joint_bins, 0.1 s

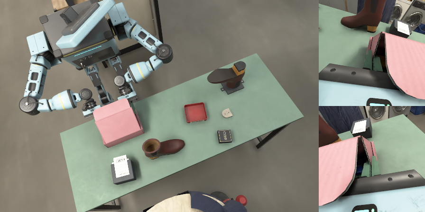R joints 107 33 -101 122 -164 86 100, 555 -108 111, 86 -1 -51, -2 -100 -2, 3. L joints 107 34 -100 123 -165 86 99, 555 114 115, 86 1 -50, 2 -100 1, 3. Torso joints 413. Base. Camera 1157 187 1376, -42 6 -91, 36 93 -10

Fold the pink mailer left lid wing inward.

128 128 128 128 128 128 128 12 128 128 128 128 128 128 128 12 128 128 128 128
